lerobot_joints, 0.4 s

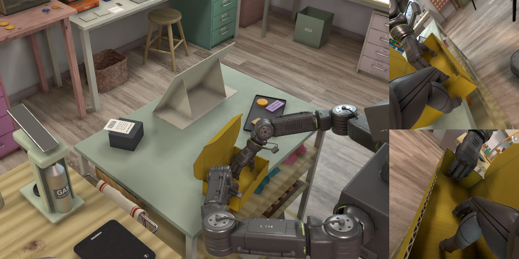R joints 74 33 -90 76 100 -51 -41, 568 -85 817, 0 -6 -100, 24 97 -6, 60, tips 12 3 105, 17 75 105, 3 75 105, -11 76 102, -23 77 90. L joints 79 37 -96 92 92 -51 -29, 514 78 825, 1 15 -99, -17 97 14, 9, tips 13 -30 103, 17 -51 105, 3 -52 104, -10 -58 101, -24 -51 92. Torso joints 675. Base. Camera -111 968 2027, 52 -58 -62, -74 -68 1
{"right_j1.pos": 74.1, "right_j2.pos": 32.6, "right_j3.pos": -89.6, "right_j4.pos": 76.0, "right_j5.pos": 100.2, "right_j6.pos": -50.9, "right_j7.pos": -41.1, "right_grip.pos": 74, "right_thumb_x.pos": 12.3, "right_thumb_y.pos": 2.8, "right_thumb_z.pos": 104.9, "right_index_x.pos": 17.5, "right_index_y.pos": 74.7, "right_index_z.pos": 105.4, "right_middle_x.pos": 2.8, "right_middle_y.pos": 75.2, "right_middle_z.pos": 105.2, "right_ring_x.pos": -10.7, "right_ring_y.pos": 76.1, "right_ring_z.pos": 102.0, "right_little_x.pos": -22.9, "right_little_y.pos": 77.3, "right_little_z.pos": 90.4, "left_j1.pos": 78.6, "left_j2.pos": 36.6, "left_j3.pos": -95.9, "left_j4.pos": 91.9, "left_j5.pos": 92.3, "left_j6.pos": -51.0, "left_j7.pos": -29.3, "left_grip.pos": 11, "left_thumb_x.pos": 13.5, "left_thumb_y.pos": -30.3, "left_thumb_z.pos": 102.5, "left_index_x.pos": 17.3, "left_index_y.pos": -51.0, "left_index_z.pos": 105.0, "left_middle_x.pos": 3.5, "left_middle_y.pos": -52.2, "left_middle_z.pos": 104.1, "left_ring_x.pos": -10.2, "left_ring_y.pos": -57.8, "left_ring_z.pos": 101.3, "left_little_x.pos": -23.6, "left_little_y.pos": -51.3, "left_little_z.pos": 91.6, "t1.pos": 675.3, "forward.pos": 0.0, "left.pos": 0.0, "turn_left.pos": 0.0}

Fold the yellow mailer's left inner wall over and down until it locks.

{"right_j1.pos": 73.9, "right_j2.pos": 31.6, "right_j3.pos": -90.6, "right_j4.pos": 74.6, "right_j5.pos": 99.7, "right_j6.pos": -51.7, "right_j7.pos": -41.0, "right_grip.pos": 77, "right_thumb_x.pos": 12.4, "right_thumb_y.pos": 3.5, "right_thumb_z.pos": 104.9, "right_index_x.pos": 18.2, "right_index_y.pos": 76.8, "right_index_z.pos": 105.4, "right_middle_x.pos": 2.4, "right_middle_y.pos": 78.5, "right_middle_z.pos": 107.3, "right_ring_x.pos": -10.7, "right_ring_y.pos": 76.3, "right_ring_z.pos": 101.9, "right_little_x.pos": -22.8, "right_little_y.pos": 76.7, "right_little_z.pos": 91.0, "left_j1.pos": 75.0, "left_j2.pos": 40.6, "left_j3.pos": -92.4, "left_j4.pos": 93.3, "left_j5.pos": 96.2, "left_j6.pos": -45.7, "left_j7.pos": -36.2, "left_grip.pos": 0, "left_thumb_x.pos": 15.7, "left_thumb_y.pos": -54.6, "left_thumb_z.pos": 91.6, "left_index_x.pos": 16.3, "left_index_y.pos": -32.8, "left_index_z.pos": 97.9, "left_middle_x.pos": 3.7, "left_middle_y.pos": -45.8, "left_middle_z.pos": 101.8, "left_ring_x.pos": -10.2, "left_ring_y.pos": -55.2, "left_ring_z.pos": 101.3, "left_little_x.pos": -23.3, "left_little_y.pos": -47.9, "left_little_z.pos": 91.7, "t1.pos": 674.5, "forward.pos": 0.0, "left.pos": -0.1, "turn_left.pos": 0.0}
